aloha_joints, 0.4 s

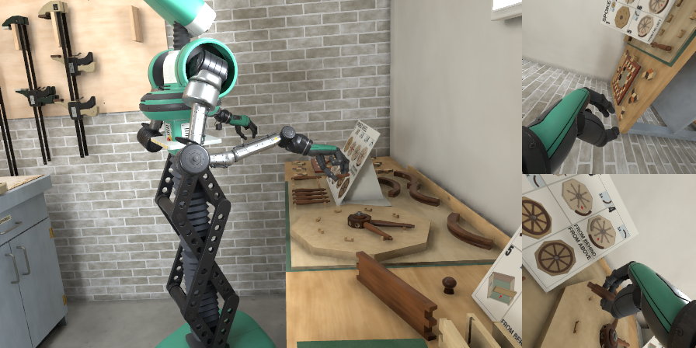R joints -28 14 9 128 -20 -50 21, 378 -384 1000, 25 -41 -88, 92 -20 35, 15, tips 14 32 124, 23 62 125, 6 62 125, -10 42 59, -22 41 54. L joints -26 16 24 131 40 -51 -52, 397 360 1056, 48 32 -82, -80 55 -25, 26, tips 15 -26 124, 24 -67 126, 7 -68 125, -10 -41 66, -21 -39 59. Torso joints 446. Base. Camera -444 -1481 1344, 42 88 -23, 89 -45 -7
[-0.454, 0.282, 0.427, 2.282, 0.693, -0.896, -0.903, 0.27, 0.015, -0.026, 0.124, 0.024, -0.067, 0.126, 0.007, -0.068, 0.125, -0.010, -0.041, 0.066, -0.021, -0.039, 0.059, -0.495, 0.243, 0.164, 2.230, -0.345, -0.880, 0.364, 0.16, 0.014, 0.032, 0.124, 0.023, 0.062, 0.125, 0.006, 0.062, 0.125, -0.010, 0.042, 0.059, -0.022, 0.041, 0.054, 0.446, 0.000, 0.000, 0.000]

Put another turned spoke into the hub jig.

[-0.454, 0.281, 0.426, 2.281, 0.692, -0.894, -0.904, 0.27, 0.015, -0.027, 0.124, 0.024, -0.067, 0.126, 0.007, -0.068, 0.125, -0.010, -0.041, 0.066, -0.021, -0.039, 0.059, -0.512, 0.242, 0.397, 2.175, -0.164, -0.976, 0.410, 0.01, 0.016, 0.036, 0.123, 0.023, 0.059, 0.125, 0.006, 0.060, 0.124, -0.010, 0.041, 0.060, -0.021, 0.040, 0.054, 0.447, 0.000, 0.000, 0.000]
